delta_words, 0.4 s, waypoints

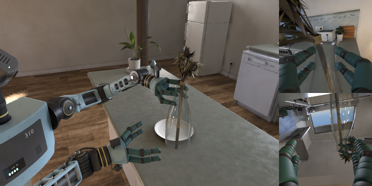R 24 435 551, 92 -11 38, -39 -13 91, 112, tips 19 -66 131, 19 66 131, -19 66 131, -19 -66 131. L 147 332 682, 67 7 -74, -74 12 -66, 35, tips 19 25 130, 19 -26 131, -19 -31 131, -19 31 131. Camera 1542, 0 43 90, 100 0 0

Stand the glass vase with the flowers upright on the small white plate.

R left 1 away 1 tipaway 0i500500500m500500500r500500500 L right 19 down 23 away 159 tipnear 4 tipleft 2 close 15t500479493i500532486m500532488r500468489
